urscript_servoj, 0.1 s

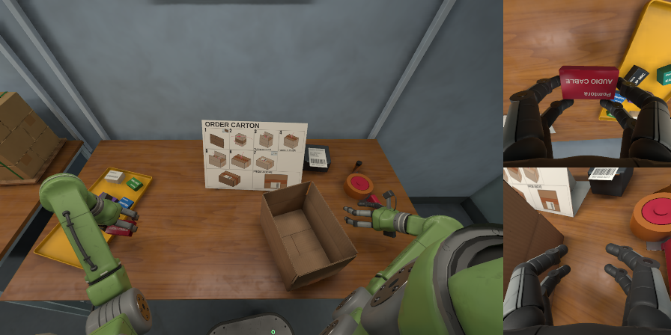R joints 64 -20 49 72 90 -121 69, 406 -442 114, 66 33 -68, 22 -94 -25, 56, tips 18 -36 146, 18 36 147, -18 36 147, -18 -36 147. L joints 23 5 23 97 74 -156 -60, 493 345 146, 18 -4 -98, 30 96 2, 74, tips 18 47 146, 18 -43 147, -18 -29 145, -18 29 145. Torso joints 722. Base. Camera 108 -14 805, 63 -11 -77, -18 -98 0
servoj([1.1156, -0.3434, 0.8581, 1.2515, 1.5639, -2.1168, 1.2094]) # right
rq_move(143) # right
set_thumb([0.018, -0.036, 0.146]) # right
set_index([0.018, 0.036, 0.147]) # right
set_middle([-0.018, 0.036, 0.147]) # right
set_ring([-0.018, -0.036, 0.147]) # right
servoj([0.4061, 0.0956, 0.3958, 1.6850, 1.2885, -2.7247, -1.0487]) # left
rq_move(105) # left
set_thumb([0.018, 0.047, 0.146]) # left
set_index([0.018, -0.043, 0.147]) # left
set_middle([-0.018, -0.029, 0.145]) # left
set_ring([-0.018, 0.029, 0.145]) # left
set_torso([0.722])
set_base([0.000, 0.000, 0.0000])

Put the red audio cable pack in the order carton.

set_middle([-0.018, 0.036, 0.146]) # right
servoj([0.2982, -0.0184, 0.5197, 1.7131, 1.3304, -2.7444, -0.8613]) # left
rq_move(135) # left
set_thumb([0.018, 0.038, 0.146]) # left
set_index([0.018, -0.031, 0.146]) # left
set_middle([-0.018, -0.028, 0.145]) # left
set_ring([-0.018, 0.028, 0.145]) # left
set_base([0.000, 0.000, 0.0001])
